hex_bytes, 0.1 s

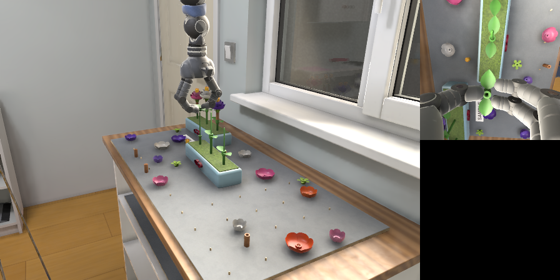R -38 287 1048, 1 100 3, -90 2 -43, 13, tips 0 -21 159, 15 16 160, -15 13 160. Base. Camera 469, 0 35 94, 100 0 0

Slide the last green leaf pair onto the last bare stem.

804804822800800800FFF800800800800800800800800800800800800
